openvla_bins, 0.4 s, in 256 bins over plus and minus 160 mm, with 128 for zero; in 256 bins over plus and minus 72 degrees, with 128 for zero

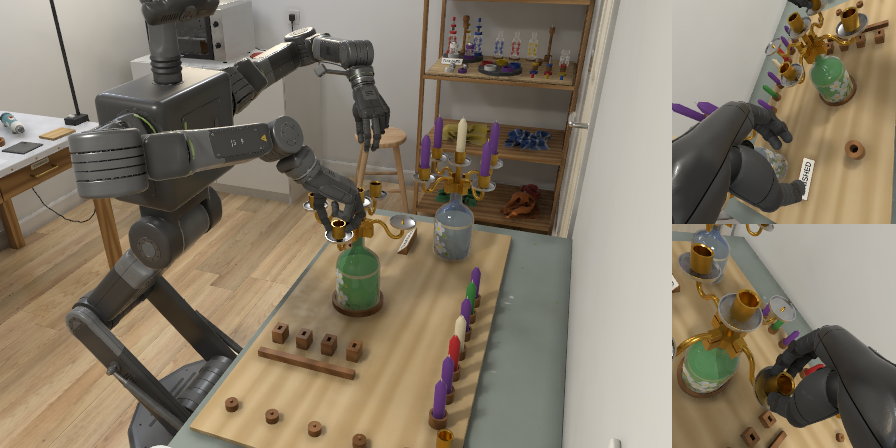R 4 2 1141, 2 85 52, 99 -8 8, 18, tips 15 30 124, 25 62 125, 6 65 125, -10 40 59, -21 40 53. L 74 -204 1450, 2 88 48, -32 -45 83, 45, tips 15 -16 124, 24 -76 125, 6 -77 125, -10 -40 66, -22 -39 59. Base. Camera 1571, -2 -88 -48

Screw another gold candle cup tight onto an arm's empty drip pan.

128 128 128 131 190 165 9 128 128 128 128 128 128 128 128 128 127 129 128 128 128 128 128 128 128 128 128 128 119 128 128 128 128 128 128 128 128 128 128 128 128 128 128 128 128 128 128
